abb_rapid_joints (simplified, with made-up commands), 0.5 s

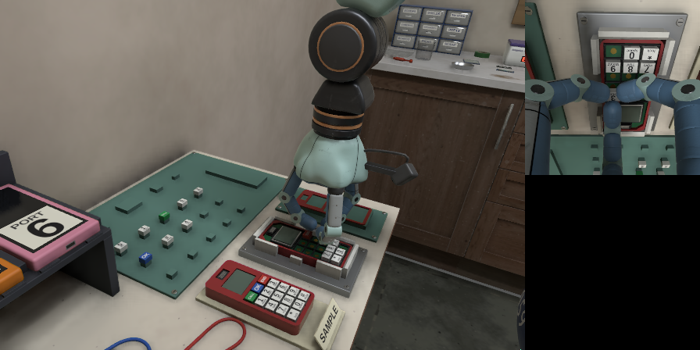R joints 2 23 132 1 17 -61, 335 -12 32, 0 0 -100, 54 84 0, 9, tips 0 -12 132, 11 6 133, -11 6 133. Torso joints 280. Base. Camera 252 431 345, 33 -82 -46, -92 -40 6
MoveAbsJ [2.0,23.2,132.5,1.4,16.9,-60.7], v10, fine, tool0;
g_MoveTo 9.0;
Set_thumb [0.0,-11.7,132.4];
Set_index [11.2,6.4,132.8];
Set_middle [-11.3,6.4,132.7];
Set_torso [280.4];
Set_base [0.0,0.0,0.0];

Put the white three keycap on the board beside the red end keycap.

MoveAbsJ [2.0,24.4,132.3,1.5,16.0,-60.2], v20, fine, tool0;
g_MoveTo 0.0;
Set_thumb [0.0,-7.6,129.4];
Set_index [5.2,3.3,128.8];
Set_middle [-5.3,3.3,128.9];
Set_base [-0.2,-0.2,0.0];
